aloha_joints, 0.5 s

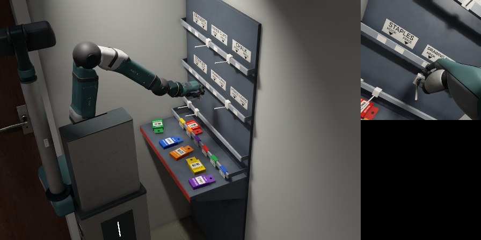R joints 88 3 131 -17 15, 100 -526 266, 17 -43 -89, -17 -90 40, 0, tips 21 58 116, 22 81 125, 6 43 74. Torso joints 603. Base. Camera -1301 350 1287, 72 -40 -57, -51 -86 -3
[1.539, 0.053, 2.293, -0.289, 0.255, 0.00, 0.021, 0.058, 0.116, 0.022, 0.081, 0.125, 0.006, 0.043, 0.074, 0.603, 0.000, 0.000, 0.000]

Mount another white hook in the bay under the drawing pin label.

[1.547, -0.009, 2.069, 0.058, 0.242, 0.00, 0.021, 0.065, 0.112, 0.021, 0.073, 0.125, 0.006, 0.043, 0.074, 0.603, 0.000, 0.000, 0.000]
